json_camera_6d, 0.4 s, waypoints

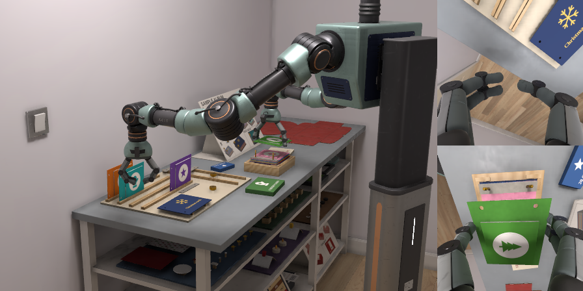R 219 -18 2412, 0 96 26, -88 -13 45, 114, tips 0 -68 146, 12 63 147, -12 64 147. L -258 124 1845, 0 96 26, 100 -1 4, 21, tips 0 20 130, 12 -18 130, -12 -18 131. Base. Camera 741, 0 -96 -26
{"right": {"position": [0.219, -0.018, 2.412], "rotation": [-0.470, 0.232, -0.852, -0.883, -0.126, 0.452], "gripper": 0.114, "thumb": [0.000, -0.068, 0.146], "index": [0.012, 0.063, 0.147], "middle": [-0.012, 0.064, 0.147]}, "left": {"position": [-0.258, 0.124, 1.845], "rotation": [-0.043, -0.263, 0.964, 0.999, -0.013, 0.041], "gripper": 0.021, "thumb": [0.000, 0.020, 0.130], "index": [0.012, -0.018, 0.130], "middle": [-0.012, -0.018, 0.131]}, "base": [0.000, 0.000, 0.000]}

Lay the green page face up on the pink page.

{"right": {"position": [0.217, -0.016, 2.409], "rotation": [-0.466, 0.243, -0.851, -0.885, -0.116, 0.451], "gripper": 0.100, "thumb": [0.000, -0.056, 0.148], "index": [0.012, 0.053, 0.149], "middle": [-0.012, 0.055, 0.149]}, "left": {"position": [-0.259, 0.124, 1.845], "rotation": [-0.043, -0.264, 0.963, 0.999, -0.017, 0.040], "gripper": 0.021, "thumb": [0.000, 0.019, 0.130], "index": [0.012, -0.018, 0.131], "middle": [-0.012, -0.018, 0.130]}, "base": [0.000, 0.000, 0.000]}
